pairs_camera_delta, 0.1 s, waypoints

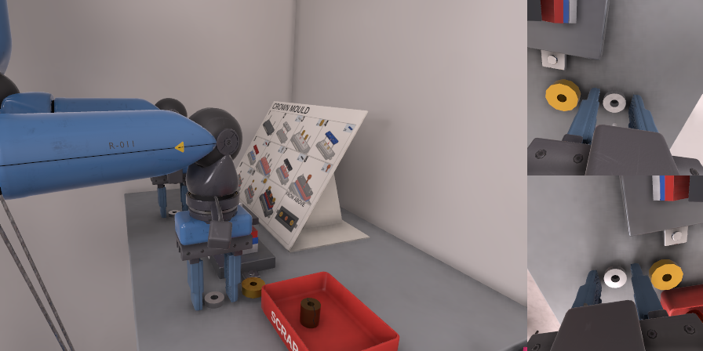R -70 169 467, -3 97 26, 92 -8 39, 40. L -213 82 780, -3 97 26, -92 8 -39, 40. Base. Camera 1159, 3 -97 -26

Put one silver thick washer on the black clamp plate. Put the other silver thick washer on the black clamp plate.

R: position x=+0 y=+0 z=+0 rotation rx=+0.2 ry=+0.0 rz=+0.0 grip=-26 | L: position x=+1 y=+0 z=+0 rotation rx=-0.1 ry=-0.5 rz=-0.3 grip=-26 | base forward=+0 left=+0 turn_left=+0.0
